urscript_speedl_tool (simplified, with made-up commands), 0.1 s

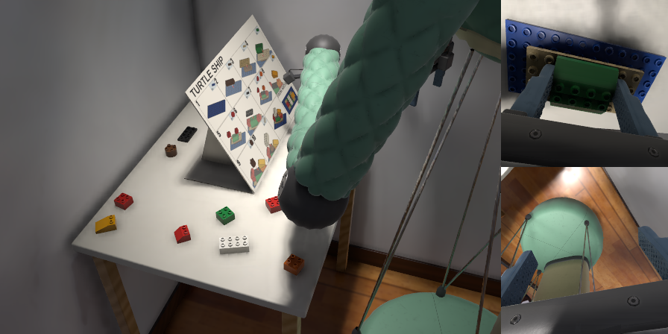R 406 696 1093, 0 100 0, 70 0 71, 110. L 145 793 1107, 0 100 0, 47 0 88, 62. Base. Camera 1548, -3 65 76, 100 5 0

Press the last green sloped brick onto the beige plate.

right: speedl(in_tool([0.000, 0.000, 0.000, 0.00, 0.00, 0.00]), a=5)
right: rq_move(0)
left: speedl(in_tool([0.001, -0.007, 0.033, 0.00, 0.00, 0.00]), a=5)
left: rq_move(134)
set_base([0.000, 0.000, 0.00])
